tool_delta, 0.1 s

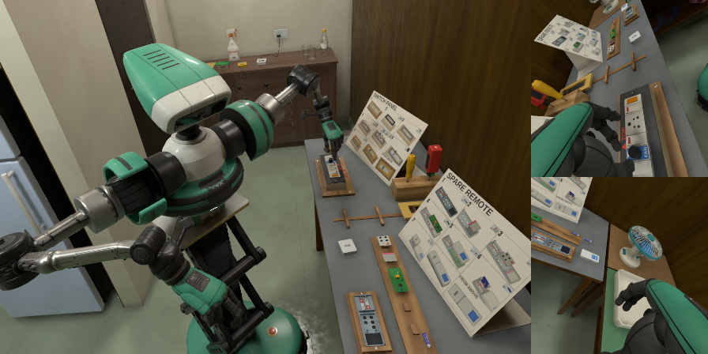R -173 676 491, 0 100 -1, 93 -1 -36, 66, tips 16 6 125, 23 87 126, 6 87 126, -10 40 66, -21 39 60. L 204 877 1451, 0 100 1, -36 -1 93, 40, tips 15 -25 125, 24 -103 125, 6 -57 125, -10 -40 66, -21 -39 60. Base. Camera 993, -6 56 83, 99 10 0

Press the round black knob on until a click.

R500500500500500500501t500500500i500500500m500500500r500500500l500500500 L500500500500500500497t500496500i500500500m500500500r500500500l501500499
